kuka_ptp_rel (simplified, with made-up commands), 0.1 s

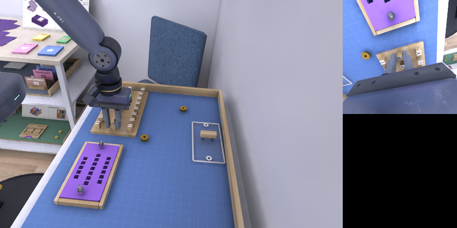R joints -6 49 94 0 38 -85, 491 44 47, -1 0 -100, -100 -1 1, 21. Torso joints 538. Base. Camera 689 -509 518, -4 80 -60, 100 8 5

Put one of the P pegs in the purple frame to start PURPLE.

PTP_REL {A1 -0.07, A2 0.11, A3 -0.25, A4 -0.04, A5 0.21, A6 0.10}
GRIP(0.0)
